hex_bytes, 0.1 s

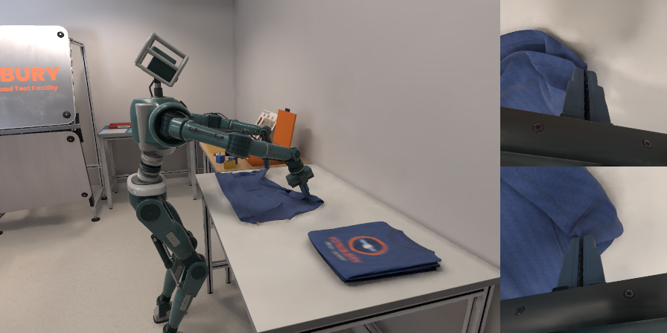R 253 530 1354, 38 92 12, 88 -40 26, 3. L 95 525 1775, 6 100 7, 91 -3 -42, 2. Base. Camera 581, 0 28 96, 100 1 0

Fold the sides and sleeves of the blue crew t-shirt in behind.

8008007E0800800800F3F8477E87F77E680775BF8C800800800
